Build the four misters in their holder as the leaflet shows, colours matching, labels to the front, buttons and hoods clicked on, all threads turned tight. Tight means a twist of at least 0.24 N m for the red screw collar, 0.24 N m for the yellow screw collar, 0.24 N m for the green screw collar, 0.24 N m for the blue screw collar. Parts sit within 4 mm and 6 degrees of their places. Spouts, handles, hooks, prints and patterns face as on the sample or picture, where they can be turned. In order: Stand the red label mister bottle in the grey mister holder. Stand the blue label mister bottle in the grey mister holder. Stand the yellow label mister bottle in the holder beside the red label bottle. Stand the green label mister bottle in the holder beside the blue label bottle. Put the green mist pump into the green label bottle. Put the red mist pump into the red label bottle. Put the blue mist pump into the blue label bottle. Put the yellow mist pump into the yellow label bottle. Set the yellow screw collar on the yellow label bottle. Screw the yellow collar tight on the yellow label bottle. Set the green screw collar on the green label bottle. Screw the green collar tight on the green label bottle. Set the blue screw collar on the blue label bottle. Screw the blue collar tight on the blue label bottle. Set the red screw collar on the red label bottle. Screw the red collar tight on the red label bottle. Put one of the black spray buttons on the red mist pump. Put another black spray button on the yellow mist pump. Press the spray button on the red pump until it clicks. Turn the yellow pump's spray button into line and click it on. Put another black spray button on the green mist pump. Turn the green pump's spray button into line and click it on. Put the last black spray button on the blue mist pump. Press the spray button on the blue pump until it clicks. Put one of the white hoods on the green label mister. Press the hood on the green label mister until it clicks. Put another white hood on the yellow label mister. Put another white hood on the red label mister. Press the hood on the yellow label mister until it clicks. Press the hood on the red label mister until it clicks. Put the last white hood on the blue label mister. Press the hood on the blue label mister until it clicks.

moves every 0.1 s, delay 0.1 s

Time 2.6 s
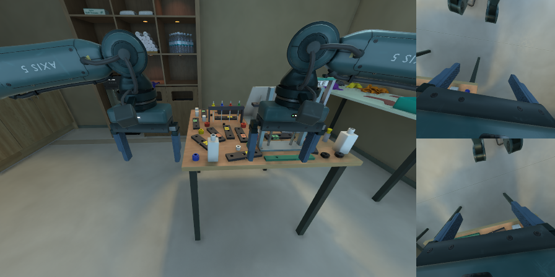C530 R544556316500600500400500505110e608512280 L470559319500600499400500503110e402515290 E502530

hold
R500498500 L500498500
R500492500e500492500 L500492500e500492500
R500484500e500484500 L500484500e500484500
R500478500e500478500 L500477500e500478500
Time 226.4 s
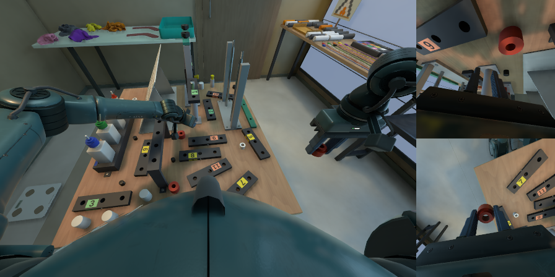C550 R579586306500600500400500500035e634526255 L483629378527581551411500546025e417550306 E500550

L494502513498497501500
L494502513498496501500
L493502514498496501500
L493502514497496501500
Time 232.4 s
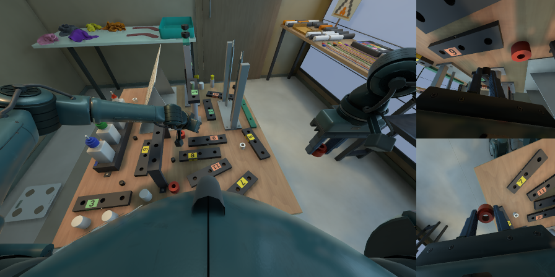C550 R579586306500600500400500500035e634526255 L489625366526581553410500544017e414549305 E500550

L498475497
L495464494500499501500
L491456489500498501500
L486454484500496501500
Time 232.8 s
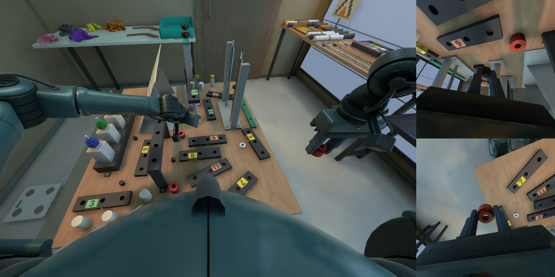C550 R579586306500600500400500500035e634526255 L488613364525581554410500543017e411543304 E500550

L481457477500495500500
L477460473499494500500e474476481
L474464470499493500500e473478478
L473466468500492500500e474480476
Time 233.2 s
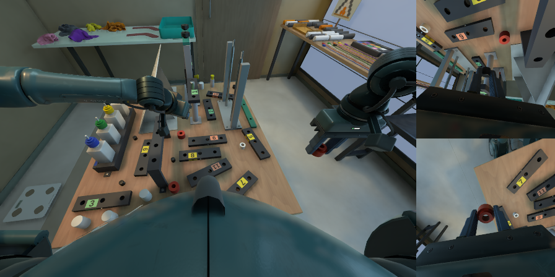C550 R579585306500600500400500500035e634526255 L479595354521581555407500536017e402532298 E500550

L473466468500493500500
L473466468500494500500
L472466468499493500500
L472465467499493500500
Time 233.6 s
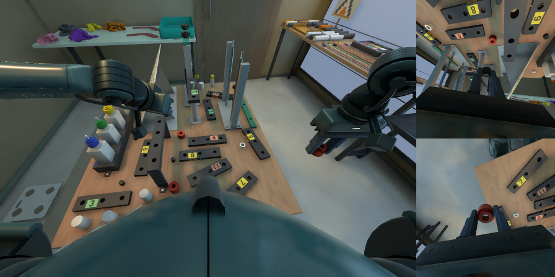C550 R579585306500600500400500500035e634526255 L468581341516580557404500527017e390525287 E500550

L472465467499493500500
L473466468500492500500
L473467468500492500500
L472467468499493500500
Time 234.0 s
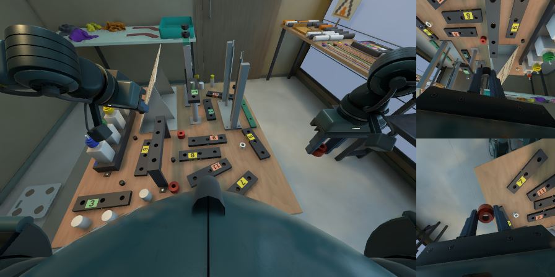C550 R579585306500600500400500500035e634526255 L456566327510580559401500516017e381522273 E500550

L472466468499493500500
L473466468499493501500
L475468470500493501500
L478471473500494500500
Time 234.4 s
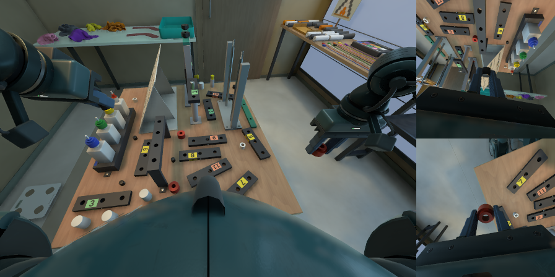C550 R579585306500600500400500500035e634526255 L445552314503581559400500507017e374522259 E500550

L483479481499495500500
L489487488499497500500
L495494495500498500500
L499497499
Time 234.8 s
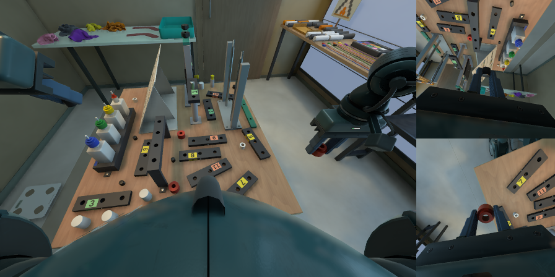C550 R579585306500600500400500500035e634526255 L439544307500581559400500500017e372524252 E500550

hold
hold
hold
B499501499
B498502498
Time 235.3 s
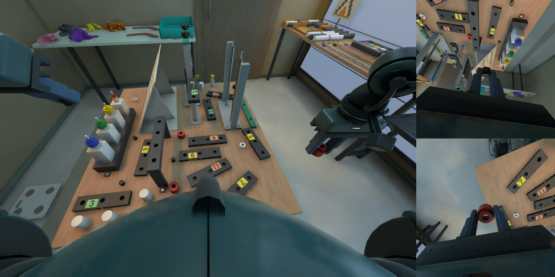C550 R579585306500600500400500500035e634526255 L439543307500581559400500500017e372524252 E500550

B497504497
B495506495
B494509493
B492511492
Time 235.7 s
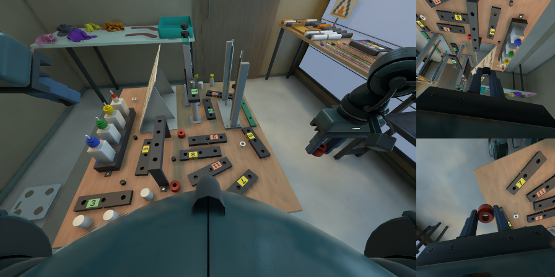C550 R579585305500600500400500500035e634526255 L439544307500581559400500500017e372524252 E500550

B491512491
B489513490
B488516488
B487518486
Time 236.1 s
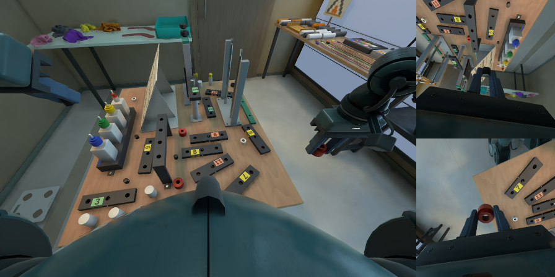C550 R579585305500600500400500500035e635526256 L439543307500581559400500500017e372524252 E500550

B486519485
B485521484
B483523483
B482524481
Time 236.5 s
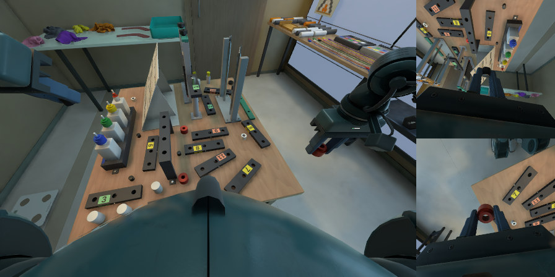C550 R579585306500600500400500500035e635526256 L439543307500581559400500500017e373524252 E500550

B481526480
B480528479
B479529478
B478530477
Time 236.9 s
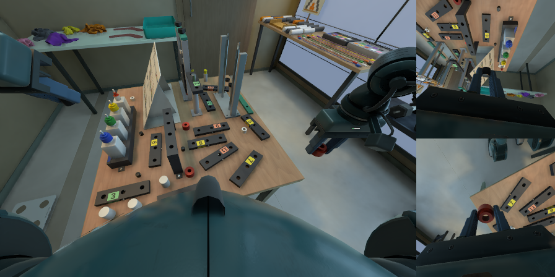C550 R579585306500600500400500500035e635526257 L439543307500581559400500500017e373524252 E500550

B477531476
B476533475
B475534474
B474536473
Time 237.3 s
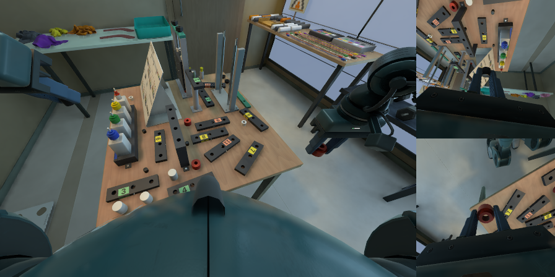C550 R579585306500600500400500500035e636526257 L439543307500581559400500500017e373524252 E500550

B474537472
B473537472
B473538471
B472539470
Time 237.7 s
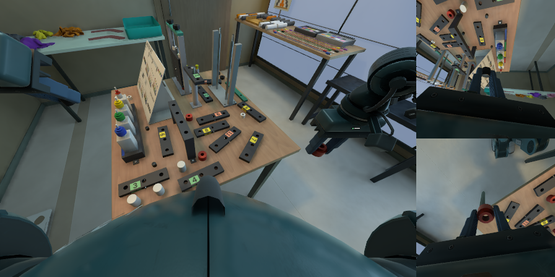C550 R579585305500600500400500500035e636526257 L439544307500581559400500500017e373524252 E500550

B471540470
B470541469
B470542469
B470542468
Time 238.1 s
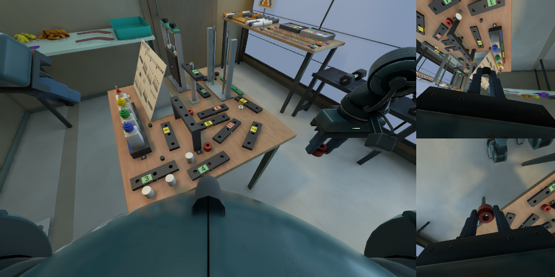C550 R579585306500600500400500500035e636526258 L439543307500581559400500500017e374524252 E500550

B470542468
B470542467
L500500500 B469543467
B469543467
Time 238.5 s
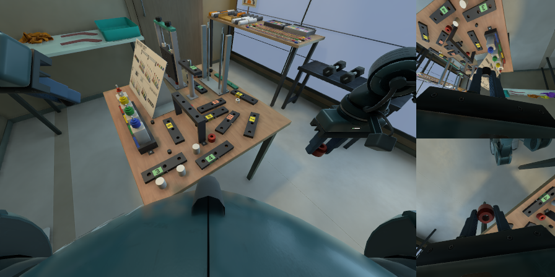C550 R579585306500600500400500500035e636526258 L439543307500581559400500500017e374524252 E500550

B469544467
B469544467
B469543468
B469543468
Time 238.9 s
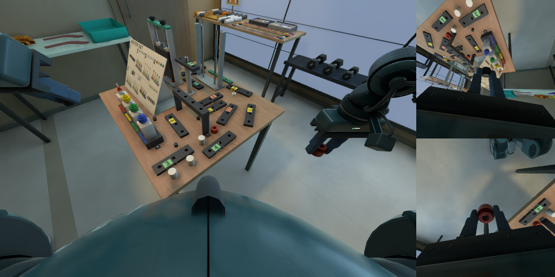C550 R579585306500600500400500500035e636526258 L439544307500581559400500500017e374524252 E500550

B469543467
B469543467
B470542468
B470542469
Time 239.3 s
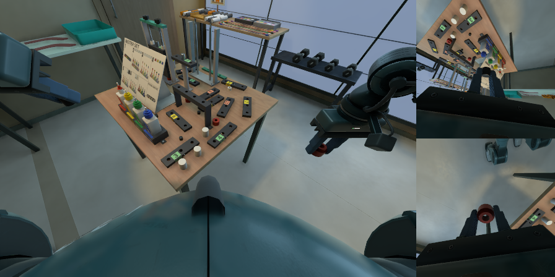C550 R579585306500600500400500500035e636526258 L439544307500581559400500500017e374524252 E500550

B471541469
B471540469
B471540470
B472539471
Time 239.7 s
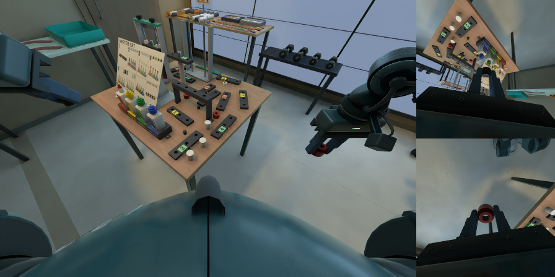C550 R579585306500600500400500500035e636526258 L439544307500581559400500500017e374524252 E500550

B473537471
B474536472
B474536473
B475535474
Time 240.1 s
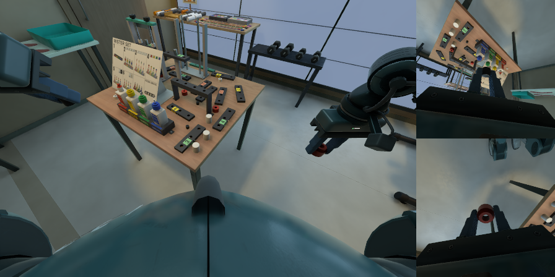C550 R579585306500600500400500500035e636526257 L439543307500581559400500500017e373524252 E500550

B476534474
B477532475
B477531476
B478529478
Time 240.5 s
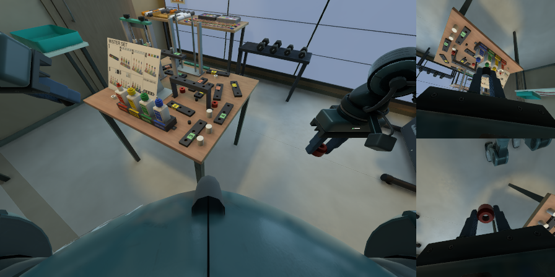C550 R579585306500600500400500500035e635526257 L439544307500581559400500500017e373524252 E500550

B479528479
B481526480
B482525481
B483523482
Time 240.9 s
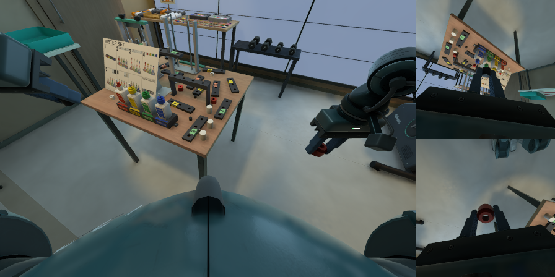C550 R579585306500600500400500500035e635526257 L439544307500581559400500500017e373524252 E500550

B484521484
B486519485
B487518486
B488516488
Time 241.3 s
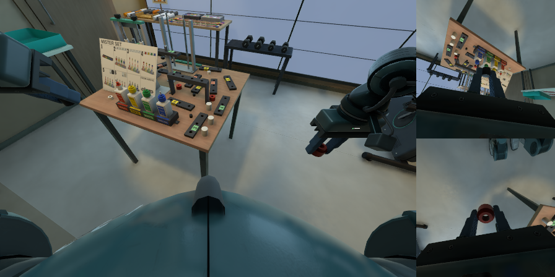C550 R579585306500600500400500500035e635526256 L439543307500581559400500500017e373524252 E500550

B489515489
B490513490
B492511492
B494508494
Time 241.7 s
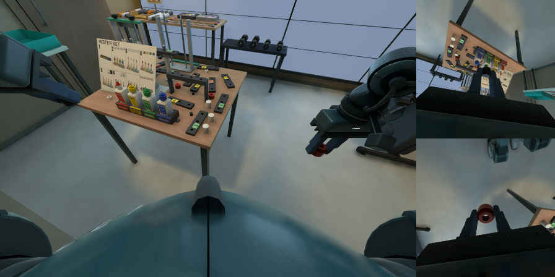C550 R579585306500600500400500500035e635526256 L439544307500581559400500500017e372524252 E500550

B495506495
B496505496
B497504497
hold
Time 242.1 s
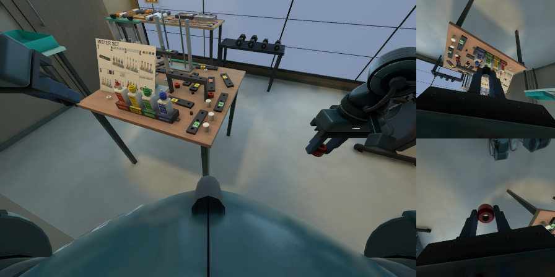C550 R579585306500600500400500500035e634526255 L439543307500581559400500500017e372524252 E500550

hold
hold
hold
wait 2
B505502504
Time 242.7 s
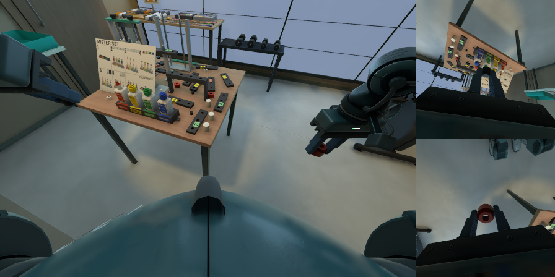C550 R579585306500600500400500500035e634526255 L439544307500581559400500500017e372524252 E500550

B513506511
B523511519
B531515526
B539519532
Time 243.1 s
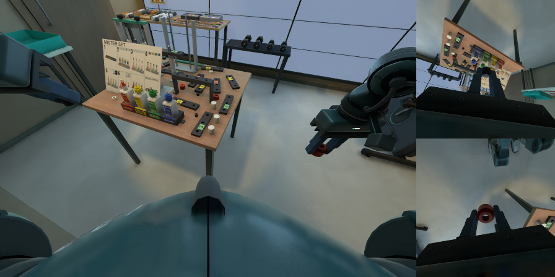C550 R579585306500600500400500500035e635526252 L439543307500581559400500500017e373524251 E500550

B546523538
B553527543
B557529548
B561531551
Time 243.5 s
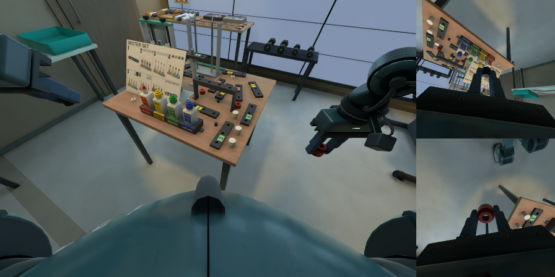C550 R579585306500600500400500500035e636526249 L439543307500581559400500500017e374524251 E500550

B562532553
B562532552
B561532552
B559531550
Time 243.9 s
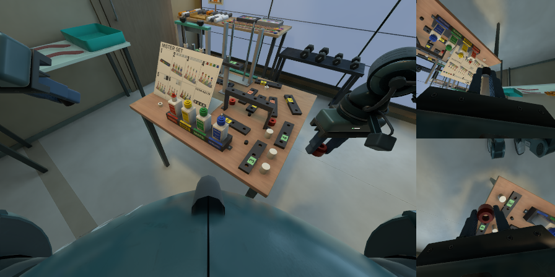C550 R579585306500600500400500500035e634526255 L439543307500581559400500500017e372524252 E500550

B555528547
B550525542
B544522537
B538519531
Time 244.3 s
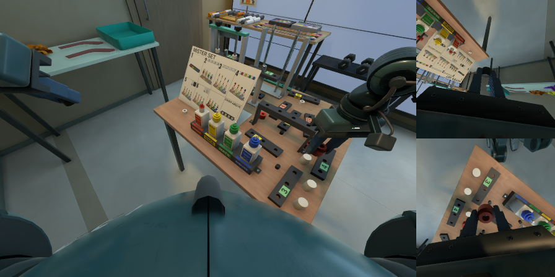C550 R579585305500600500400500500035e636526250 L439544307500581559400500500017e373524251 E500550

B530514524
B520510517
B511505509
hold
